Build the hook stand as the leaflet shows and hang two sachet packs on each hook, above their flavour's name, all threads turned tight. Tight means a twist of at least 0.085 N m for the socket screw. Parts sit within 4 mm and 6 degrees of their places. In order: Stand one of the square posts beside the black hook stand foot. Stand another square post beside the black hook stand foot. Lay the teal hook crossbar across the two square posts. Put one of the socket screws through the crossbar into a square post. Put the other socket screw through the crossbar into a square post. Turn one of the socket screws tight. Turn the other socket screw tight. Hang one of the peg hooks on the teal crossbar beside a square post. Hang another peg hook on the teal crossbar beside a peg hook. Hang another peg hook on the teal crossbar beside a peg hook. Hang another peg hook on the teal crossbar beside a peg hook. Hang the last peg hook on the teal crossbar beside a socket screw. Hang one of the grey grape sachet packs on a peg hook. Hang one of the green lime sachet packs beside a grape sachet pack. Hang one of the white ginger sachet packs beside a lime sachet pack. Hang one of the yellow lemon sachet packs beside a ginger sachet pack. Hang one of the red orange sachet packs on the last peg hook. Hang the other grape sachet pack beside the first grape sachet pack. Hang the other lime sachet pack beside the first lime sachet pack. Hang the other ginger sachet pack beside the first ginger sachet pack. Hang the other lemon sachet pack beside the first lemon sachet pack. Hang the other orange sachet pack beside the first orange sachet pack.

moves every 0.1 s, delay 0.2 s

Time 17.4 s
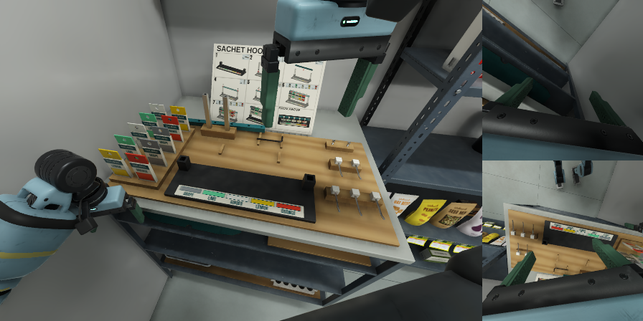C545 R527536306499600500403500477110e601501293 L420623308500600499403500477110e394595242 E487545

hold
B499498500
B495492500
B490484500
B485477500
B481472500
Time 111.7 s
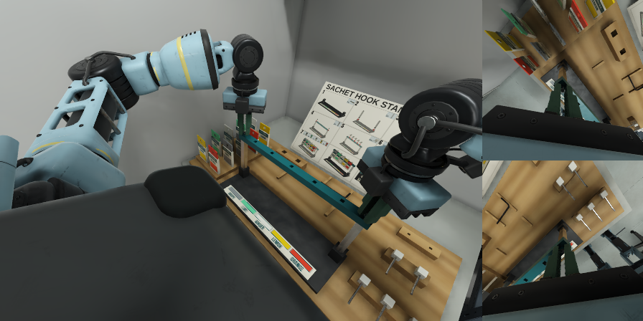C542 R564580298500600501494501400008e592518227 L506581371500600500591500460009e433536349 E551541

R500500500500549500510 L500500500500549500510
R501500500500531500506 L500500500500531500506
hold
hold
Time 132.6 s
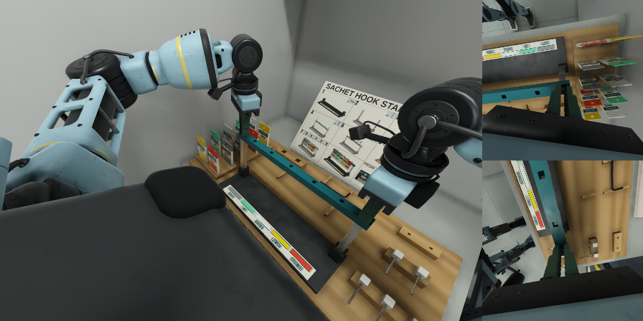C542 R563580298500600500583500556008e596529228 L505581370500600500476500597008e432535349 E551541

R501500500500536500500 L500500500500536500500
R500500500500536500500 L500500500500536500500
R500500501500537499500 L500500500500536500500
R501500500500537499500e498492499 L500500500501536500500
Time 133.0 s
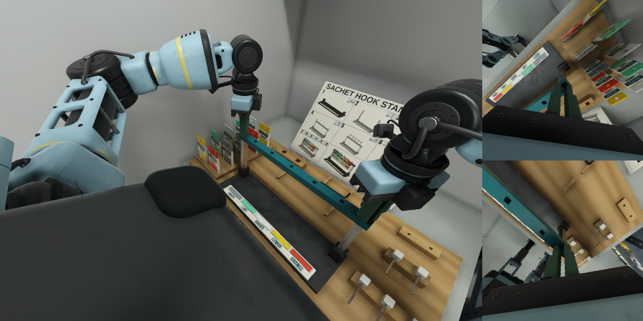C542 R564580298499600501600500506008e596528228 L506582371500600499529501596009e432536349 E551541

R501500500501537500500 L500500500501536500500
R500500500501536500500 L500500499500537500500e500497500
R500500500500536500500 L500500499500537501500
R501500500500536500500 L500500500500536501500
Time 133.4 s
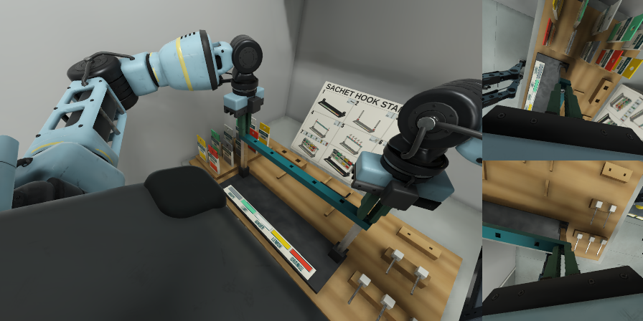C542 R564580298500600501589501453009e595525227 L506582371500600500574500567009e432536349 E551541

R501500500500536500500 L500500500500536500500
R500500500500537500500 L500500500500536500500
R500500500500537500500 L500500500500536500500
R500500500500536500500 L500500500500537500500
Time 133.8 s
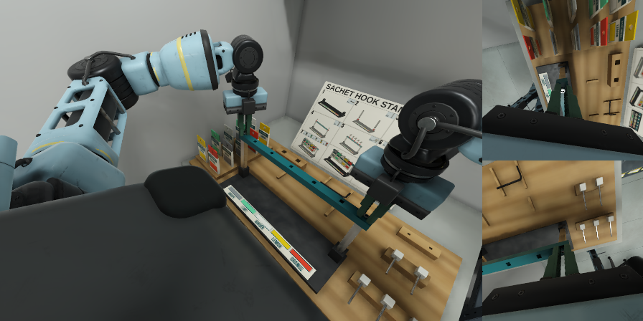C542 R564580298500600501553501415008e594523227 L506582371500600500598500520009e433536349 E551541

R499500500500534500500 L500500500500534500500e500497500
R499500500500521500500 L500500500500521500500
R499500501500507500500 L500500500500508500500
hold
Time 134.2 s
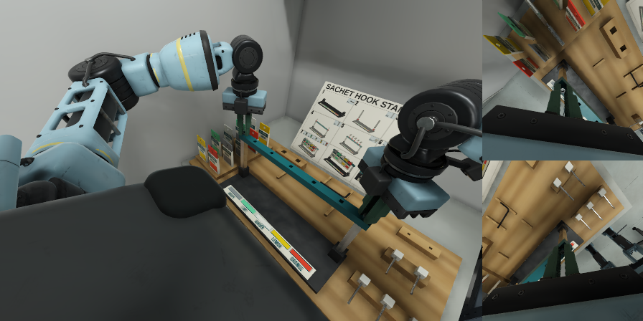C542 R564580298501600501502501400009e594521227 L506582371500600500595500467009e432536349 E551541

hold
R500500501501514501500 L500500500500514500500
R500500500501526501500e498492499 L500500500500526500500
R499500500500520500500 L500500501500520500500
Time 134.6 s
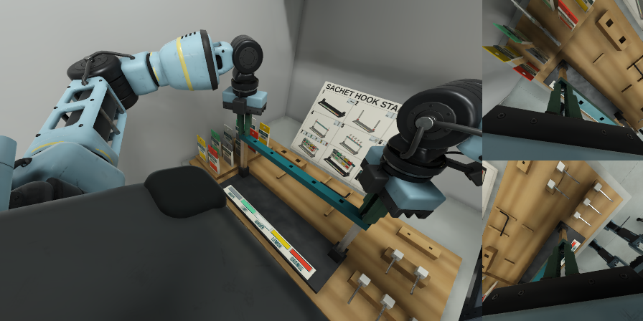C542 R564580298501600500495501400008e593520227 L506582371500600500592500461009e432536349 E551541

hold
hold
R500501501 L500500500500500500500
R500500501500503500500 L500500500500502500500
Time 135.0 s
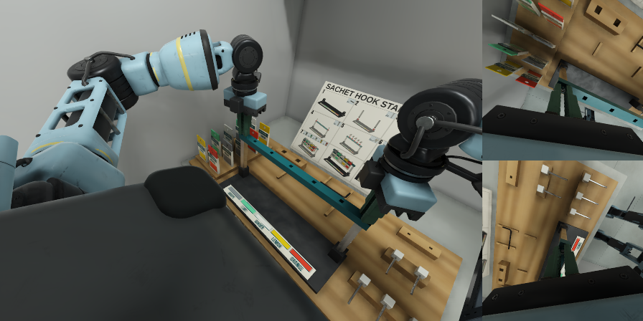C542 R564580298501600501470501405008e592518227 L506582371500600500579500439009e433536349 E551541

R500500501500515500500 L500500500500514500500
R500500501501525500500 L500500500500525500500
R500500501501519500500 L500500500500520500500
hold
